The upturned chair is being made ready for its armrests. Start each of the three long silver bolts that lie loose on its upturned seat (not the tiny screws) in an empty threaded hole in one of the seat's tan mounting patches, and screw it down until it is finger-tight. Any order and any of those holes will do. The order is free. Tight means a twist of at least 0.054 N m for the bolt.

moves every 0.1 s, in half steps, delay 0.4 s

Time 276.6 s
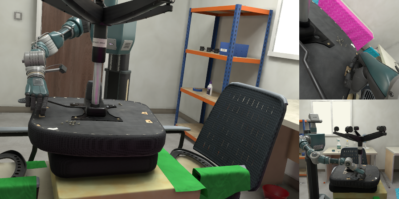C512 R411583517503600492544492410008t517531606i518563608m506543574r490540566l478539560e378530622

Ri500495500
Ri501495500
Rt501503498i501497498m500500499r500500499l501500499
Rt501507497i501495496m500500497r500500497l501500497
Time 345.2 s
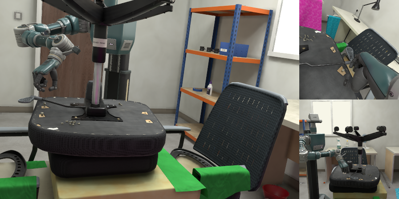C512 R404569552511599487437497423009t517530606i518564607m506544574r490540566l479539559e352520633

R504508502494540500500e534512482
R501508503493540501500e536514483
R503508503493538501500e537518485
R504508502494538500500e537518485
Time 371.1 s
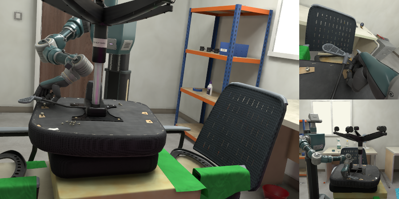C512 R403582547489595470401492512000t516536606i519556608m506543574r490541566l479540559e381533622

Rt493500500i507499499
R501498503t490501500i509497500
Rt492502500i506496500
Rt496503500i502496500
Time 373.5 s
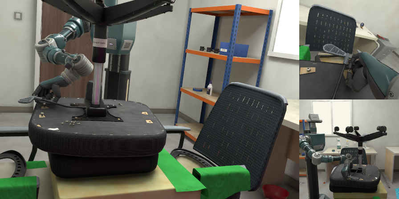C512 R404581546489595470401492511003t514533606i523560608m506544574r490541566l479540559e381533622

R507494494t504506500i497494499
R509494493t505506499i497494499
Rt504503499
hold
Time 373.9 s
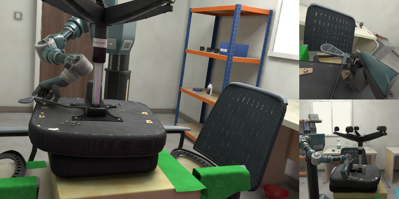C512 R403582548489595470401492513000t508535606i526556607m506544574r490541566l479540559e381534623

hold
Rt503500500
Ri498498498
hold
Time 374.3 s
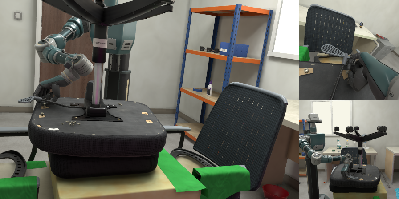C512 R403581547488595470401492512000t512539605i524553608m506544574r490541566l479540559e381533622

Rt504501499
hold
hold
Rt500496501i500502500
Rt499495501i501505500
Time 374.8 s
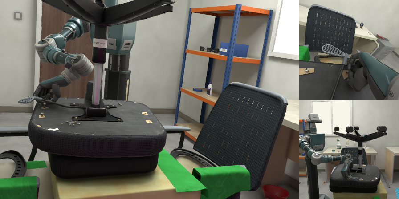C512 R403581547489595470401492512000t512539605i523554608m506544574r490541566l479540559e381533622

Ri502504500
Rt498498500i503502500
R499498502t497500500i504500501
R498496499t496501500i504499501
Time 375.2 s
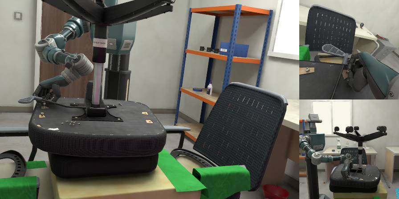C512 R404581547489595470401492511000t513536605i523556607m506544574r490541566l479540559e381533622

Ri502499500
Rt500502500i501498500
Rt503505499i499496499
R503496493t505506499i498495499
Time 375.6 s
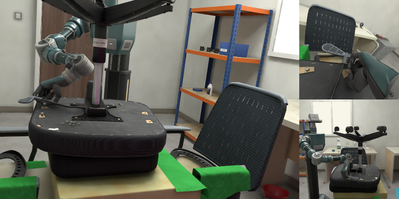C512 R403581548488595470401492513000t509534606i526556607m506544574r490541566l479540559e381534622

Ri498496499
Rt503502500
hold
Rt502500500
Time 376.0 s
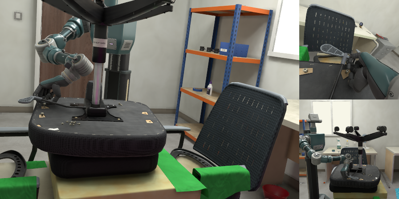C512 R403581548488594469401492513000t512539605i525553607m506544574r490541566l479540559e381534622

Ri498498499
hold
Rt503500500
hold
Ri499498499
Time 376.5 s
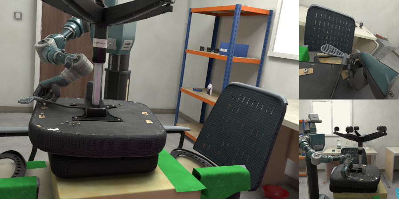C512 R403581547488594469401492513000t512540605i524553607m506544574r490541566l479540559e381533622

Rt501496501i501502500
Rt499495501i502504501
Ri503505501
Rt498497500i503503500
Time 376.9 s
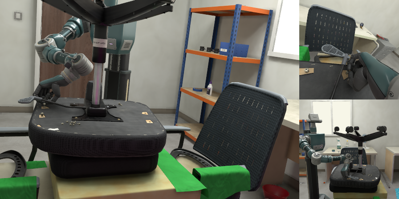C512 R403581547488595470401492512000t512539605i523553607m506544574r490541566l479540559e381533622

Rt497499500i503501500
Rt497500500i503500500
R500496496
Rt500502500i502499500
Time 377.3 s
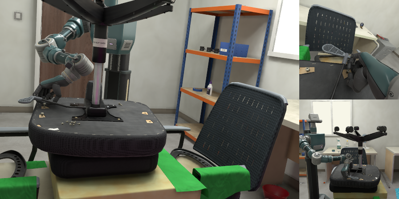C512 R404581547489595470401492512001t511534606i525557607m506544574r490541566l479540559e381533622

Rt502504499i499497500
Rt504506499i498495500
R503496493t505505499i498496499
Ri498497499
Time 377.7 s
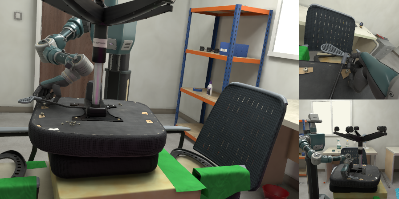C512 R403581548488595469401492513000t509535606i526555607m506544574r490541566l479540559e381534622

Rt502501500
hold
hold
Rt503500500i499498499
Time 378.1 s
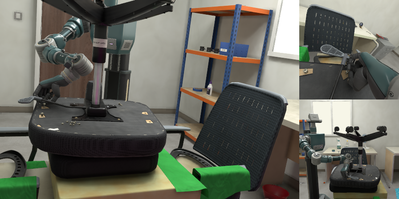C512 R403581547488594469401492513000t512540605i524553607m506544574r490541566l479540559e381533622

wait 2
Ri499498499
hold
Rt501498500i500500499
Rt499496500i502504500
Rt499495501i503505501
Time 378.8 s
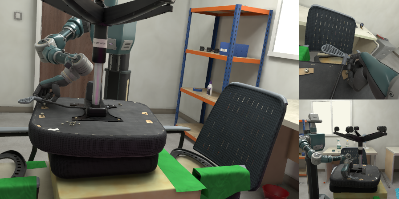C512 R403581547489595470401492512000t512539605i523553607m506544574r490541566l479540559e381533622

Rt500496501i501505501
Rt503497501i499504501
R501498498t506498500i496504501
Rt506498500i494503500
Rt499500500i501500500
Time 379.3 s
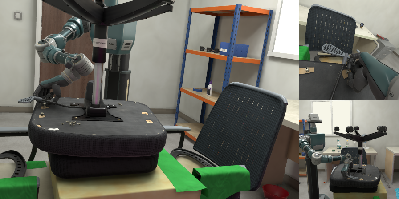C512 R404581547489595469401492512001t511534606i525557607m506544574r490541566l479540559e381533622

Rt499499500i499501500
Rt501499500i498502500m500500501r500499500l500499500
hold
R502500501500504500500e504494495
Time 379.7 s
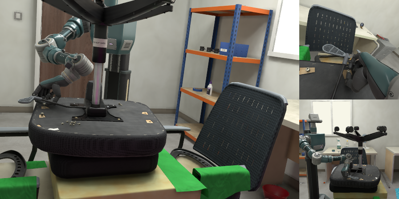C512 R404581547489595470401492512005t517533606i520560608m506544574r490541566l479540559e381533622

R502502501497510501500i499501500e508490492
R503504499496512500500
R504504500496514500500e517492492
R502502501496510500500
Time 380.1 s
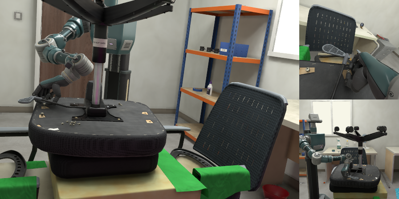C512 R403581547488595470401492513006t517532606i518562608m506543574r490540566l479539559e381533622

R502498501
hold
hold
hold
